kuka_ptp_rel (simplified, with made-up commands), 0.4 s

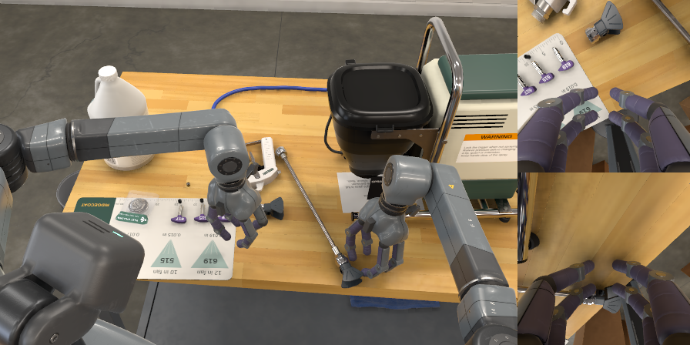R joints 71 41 -79 67 -92 89 -30, 664 -203 23, -17 12 -98, -59 -81 0, 28, tips 22 -24 176, 22 24 176, -22 23 176, -22 -23 176. L joints 87 43 -94 96 -94 81 -44, 580 83 88, 4 -3 -100, -14 -99 2, 18, tips 22 18 176, 22 -19 176, -22 -19 176, -22 19 176. Torso joints 760. Camera -63 -275 1090, 61 29 -74, 40 -91 -2

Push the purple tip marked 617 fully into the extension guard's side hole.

R: PTP_REL {A1 0.16, A2 0.04, A3 0.05, A4 0.08, A5 0.06, A6 0.20, A7 0.06}
R: GRIP(28.2)
L: PTP_REL {A1 -0.10, A2 7.49, A3 0.60, A4 -0.23, A5 0.69, A6 1.90, A7 8.78}
L: GRIP(18.2)
SET_torso({t1 -2.5})
